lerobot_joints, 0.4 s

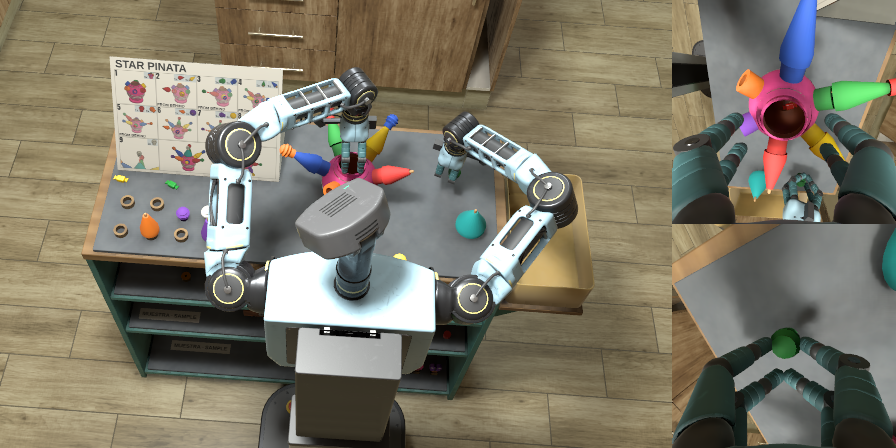R joints 113 43 -125 91 -83 63 61, 569 -246 926, 22 -2 -98, -93 30 -22, 25, tips 19 -18 131, 19 23 132, -19 7 126, -19 -7 127. L joints 127 8 -117 76 -49 83 60, 487 9 1078, 0 0 -100, 100 8 0, 84, tips 19 50 131, 19 -50 131, -19 -50 131, -19 49 131. Torso joints 675. Base. Camera -635 45 2566, 53 -1 -85, 5 -100 4
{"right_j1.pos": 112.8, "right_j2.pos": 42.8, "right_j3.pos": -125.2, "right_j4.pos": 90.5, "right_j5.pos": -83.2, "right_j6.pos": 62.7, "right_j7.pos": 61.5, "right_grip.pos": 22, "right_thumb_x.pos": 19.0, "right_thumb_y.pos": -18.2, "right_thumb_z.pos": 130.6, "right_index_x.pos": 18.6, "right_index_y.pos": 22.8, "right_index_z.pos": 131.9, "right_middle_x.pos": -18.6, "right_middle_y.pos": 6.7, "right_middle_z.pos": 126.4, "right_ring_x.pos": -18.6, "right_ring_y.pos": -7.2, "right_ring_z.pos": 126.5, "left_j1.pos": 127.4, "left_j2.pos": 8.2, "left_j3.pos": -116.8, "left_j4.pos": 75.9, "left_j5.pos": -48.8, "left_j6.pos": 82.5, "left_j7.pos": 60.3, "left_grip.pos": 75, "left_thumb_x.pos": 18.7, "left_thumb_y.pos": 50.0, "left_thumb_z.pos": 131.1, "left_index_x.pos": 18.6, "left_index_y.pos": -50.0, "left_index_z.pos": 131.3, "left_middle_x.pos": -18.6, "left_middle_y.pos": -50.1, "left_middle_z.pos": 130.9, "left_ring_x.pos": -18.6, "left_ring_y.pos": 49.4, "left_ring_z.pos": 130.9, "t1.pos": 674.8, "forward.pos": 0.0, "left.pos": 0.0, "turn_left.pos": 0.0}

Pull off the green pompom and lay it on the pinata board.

{"right_j1.pos": 109.8, "right_j2.pos": 40.8, "right_j3.pos": -125.8, "right_j4.pos": 88.9, "right_j5.pos": -85.7, "right_j6.pos": 61.5, "right_j7.pos": 63.5, "right_grip.pos": 9, "right_thumb_x.pos": 19.0, "right_thumb_y.pos": -11.2, "right_thumb_z.pos": 127.6, "right_index_x.pos": 18.6, "right_index_y.pos": 9.8, "right_index_z.pos": 127.9, "right_middle_x.pos": -18.6, "right_middle_y.pos": 4.4, "right_middle_z.pos": 126.0, "right_ring_x.pos": -18.6, "right_ring_y.pos": -5.9, "right_ring_z.pos": 125.9, "left_j1.pos": 127.2, "left_j2.pos": 8.3, "left_j3.pos": -117.0, "left_j4.pos": 76.2, "left_j5.pos": -49.0, "left_j6.pos": 82.2, "left_j7.pos": 60.4, "left_grip.pos": 75, "left_thumb_x.pos": 18.8, "left_thumb_y.pos": 50.2, "left_thumb_z.pos": 131.0, "left_index_x.pos": 18.6, "left_index_y.pos": -49.9, "left_index_z.pos": 131.4, "left_middle_x.pos": -18.6, "left_middle_y.pos": -50.4, "left_middle_z.pos": 130.9, "left_ring_x.pos": -18.6, "left_ring_y.pos": 50.2, "left_ring_z.pos": 130.6, "t1.pos": 674.7, "forward.pos": 0.0, "left.pos": -0.1, "turn_left.pos": 0.0}
